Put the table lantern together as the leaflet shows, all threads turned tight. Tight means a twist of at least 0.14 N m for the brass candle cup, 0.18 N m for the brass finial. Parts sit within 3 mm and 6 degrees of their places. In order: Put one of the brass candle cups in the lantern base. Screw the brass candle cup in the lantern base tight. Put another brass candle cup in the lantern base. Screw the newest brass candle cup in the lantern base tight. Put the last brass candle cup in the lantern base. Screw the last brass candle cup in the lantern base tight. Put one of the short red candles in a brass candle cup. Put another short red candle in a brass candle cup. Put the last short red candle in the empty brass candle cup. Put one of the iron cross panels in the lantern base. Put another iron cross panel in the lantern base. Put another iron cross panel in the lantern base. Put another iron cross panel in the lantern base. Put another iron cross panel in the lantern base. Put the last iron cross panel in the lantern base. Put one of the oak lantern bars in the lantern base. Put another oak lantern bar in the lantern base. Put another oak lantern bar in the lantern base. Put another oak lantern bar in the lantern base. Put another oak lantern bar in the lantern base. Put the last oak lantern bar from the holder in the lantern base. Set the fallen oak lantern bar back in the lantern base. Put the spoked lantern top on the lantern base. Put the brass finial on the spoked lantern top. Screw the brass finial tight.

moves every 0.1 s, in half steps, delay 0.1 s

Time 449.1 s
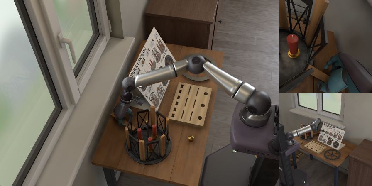C550 R464889530521597510427522435025t515519624i515575625m506544574r490540566l479539559e557818562

R503522499498498499500
R503534499
R503536499
R503530499
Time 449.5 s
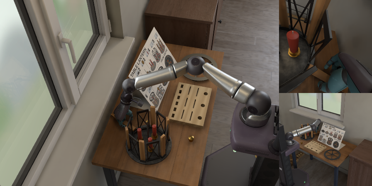C550 R464893529521597509428522434025t515519624i515575625m506544574r490540566l479539559e556820561

R502522501
hold
R502504501
hold
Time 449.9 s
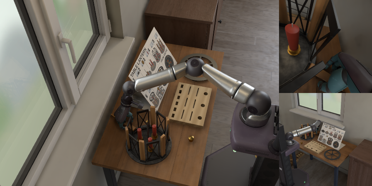C550 R464897529521597509428522434025t515519624i515575625m506544574r490540566l479539559e556822561

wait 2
Rt500505500i500495500
hold
Rt500505500i500495500
Rt500504500i500495500
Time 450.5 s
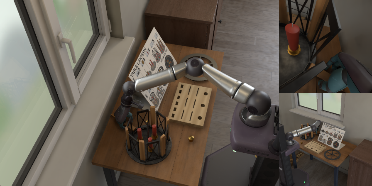C550 R464897529521597509428522434019t515524624i515571625m506544574r490540566l479539559e556822561

Rt500504500i500495500
Rt500504500i500495500
Rt500504500i500495500
Rt500502500i500497500
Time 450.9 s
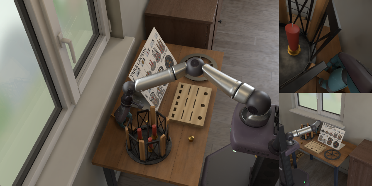C550 R464897529521597509428522434012t515528625i515566626m506544574r490540566l479539559e556822561

Rt500508498i501492498m500500499r500500499l500500499
Rt501517495i502484495m500500497r500500497l501500498
Rt502523492i504478491l501500497
Rm500500497r500500497
Rt502523492i503477491m500500497r500500497l501500497
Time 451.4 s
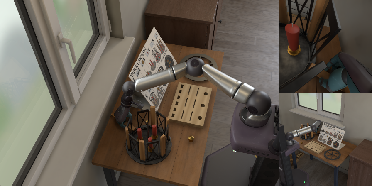C550 R464897529521597509428522434009t515530624i516564625m506544572r490540563l479539557e556822561

Rm500500497r500500497
Ri503478492m500500497r500500497l500501498
Rm500500497r500500497l500500498
hold
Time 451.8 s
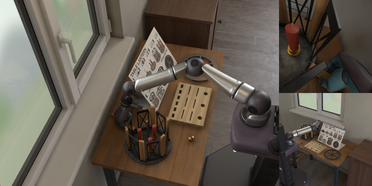C550 R464897529521597509428522434009t515530624i515563625m506544568r490540560l479539554e556822561

R502496501m500500497r500501498l500501498
R502492501
R502488501
R503486499m500501498r499501499l500501499
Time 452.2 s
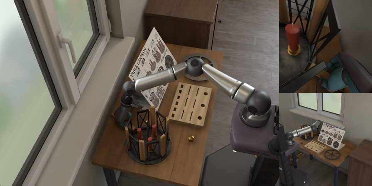C550 R464897529521597509428522434009t515530624i515564625m506544565r491540557l479540552e556822561

R503486499
R500486500
R500490500r500502499
hold
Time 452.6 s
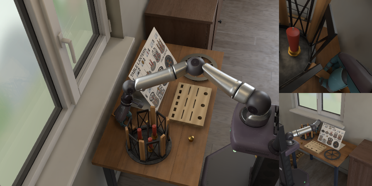C550 R464895529521597509428522434009t515530624i515564625m506545563r490541557l478541551e556821561

hold
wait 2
R506488502
R507478505500502500500
R511464511500504500500e512488513
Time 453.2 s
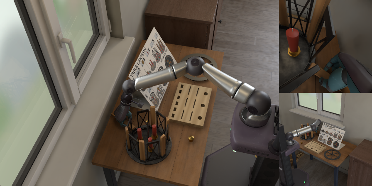C550 R464894529521597509428522434009t515530624i515564625m506545563r490543556l478541551e556820561

R514460514500506500500e515486516
R512468513e512488513
Re505490504
hold
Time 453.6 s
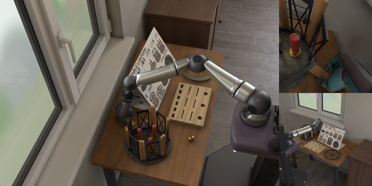C550 R466888531522597509426522436009t515530624i515564625m506545563r490543556l478541551e559817564

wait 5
R503498499
hold
hold
hold
R513472511500502500500
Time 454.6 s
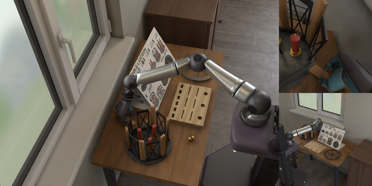C550 R466888532522597509426522436009t515530624i515564625m506545563r490543556l478541551e559816564

R526446523
R535416531500500504500
R542406529502494507500
R545398521503490508500e553442529
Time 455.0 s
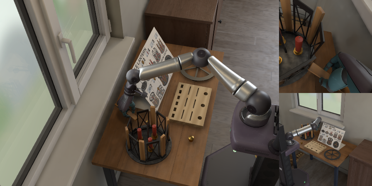C550 R470878535520598509426521436009t515530624i515564625m506545563r490543556l478541551e563811567

R550398515504488506500e553446524
R554398505504488506500e552446520
R559400497503490503500e554444516
R565404486503494503500e555440512
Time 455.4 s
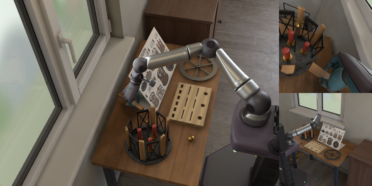C550 R479861538515598512429520432009t515530624i515564625m506545563r490543556l478541551e573801572

R569410477
R572418468503502499500
R573426459503504497500
R569438458503506497500
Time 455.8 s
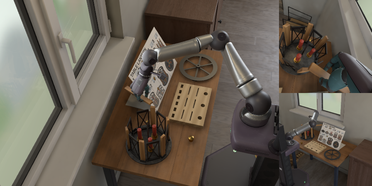C550 R491845534514598514430520431009t515530624i515564625m506545563r490543556l478541551e583790574

R562448460501506498500e545456494
R548462469501506498500
R534474479
R518486487
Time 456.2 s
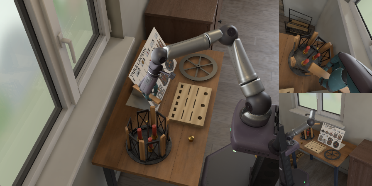C550 R501837527516598515428522434009t515530624i515564625m506545563r490543556l478541551e592781572

R508494495
hold
hold
hold
B496501500
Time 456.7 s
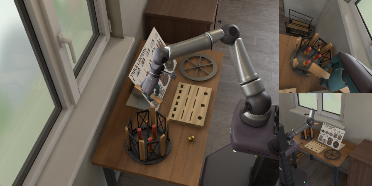C550 R502836526516598515428522434009t515530624i515564625m506545563r490543556l478541551e594779572

B486505500
B472511500
B459516500
B450519500
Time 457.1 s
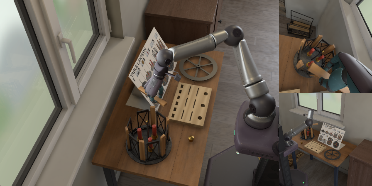C550 R509836522517598515428522434009t515530624i515564625m506545563r490543556l478541551e599779568

B445520501
B445521501
B449519500
B458516500
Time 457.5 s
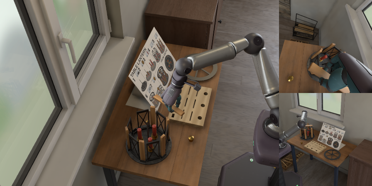C550 R529836506516598515428522434009t515530624i515564625m506545563r490543556l478541551e618779554

B469511500
B483506500
hold
hold
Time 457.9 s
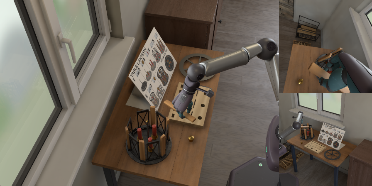C550 R539836498516598515428522434009t515530624i515564625m506545563r490543556l478541551e630779545

hold
hold
hold
R503498503498504499500
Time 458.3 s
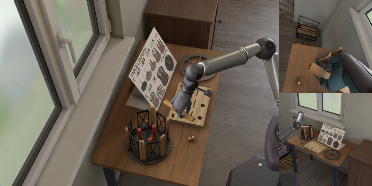C550 R538836499516598515428522434009t515530624i515564625m506545563r490543556l478541551e629779545

R500498511495510496500
R498500529486528492500
R497498546476546489500
R498498568466566487500
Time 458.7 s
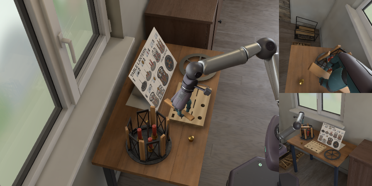C550 R538836502520598508422521441009t515530624i515564625m506545563r490543556l478541551e630779545

R499498581460578487500e545514528
R501500588455584489500
R501502588451586494500
R505502588451586500500
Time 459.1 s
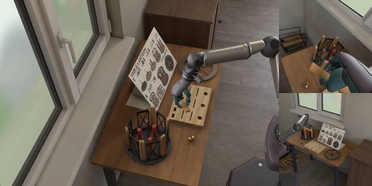C550 R537836514523594473404517477009t515530624i515564625m506545563r490543556l478541551e637781550

R506502586450586507500
R509502585451584511500e594510518
R509504585453584516500e594508512
R511504583455584523500e593502503
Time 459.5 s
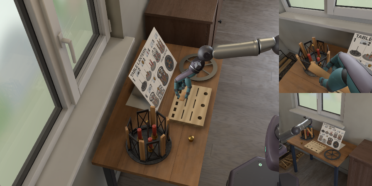C550 R537836528497580440404514524009t515530624i515564625m506545563r490543556l478541551e652783554

R511504579459584529500e586490492
R512504575464584533500
R511506573467584537500
R510506570472582541500
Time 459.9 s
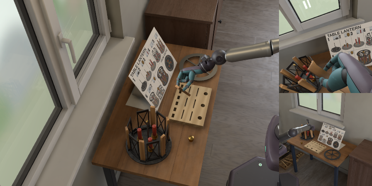C550 R537836542452559436425510566009t515530624i515564625m506545563r490543556l478541551e668782553

R508510569477582545500
R506524569482582549500
R507544567488580549500
R506574558493570542500
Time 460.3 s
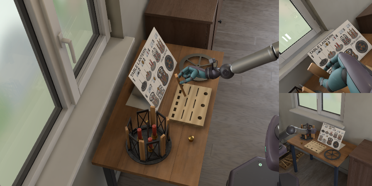C550 R536838556413532463463507593009t515530624i515564625m506545563r490543556l478541551e667774548

R504598546498556533500
R500608528500538522500
R499600513502522511500
R499570502
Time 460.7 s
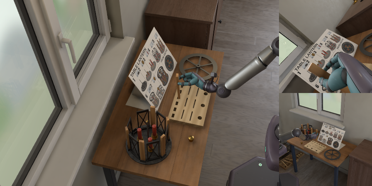C550 R537854565401514492493505600009t515530624i515564625m506545563r490543556l478541551e654788557

R501540498
R501516498
hold
hold
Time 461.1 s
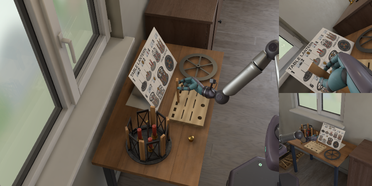C550 R537861565401513495495504600009t515530624i515564625m506545563r490543556l478541551e650797561

hold
hold
hold
R499498497
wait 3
